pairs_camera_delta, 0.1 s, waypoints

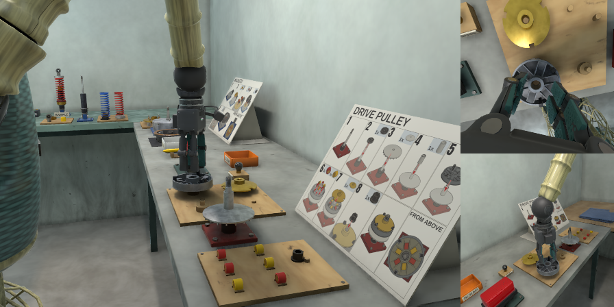R -101 23 1121, 1 97 22, -25 22 -94, 48. Camera 1186, 0 -97 -23

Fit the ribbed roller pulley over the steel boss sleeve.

position x=-2 y=+1 z=+6 rotation rx=+0.3 ry=+0.5 rz=+0.1
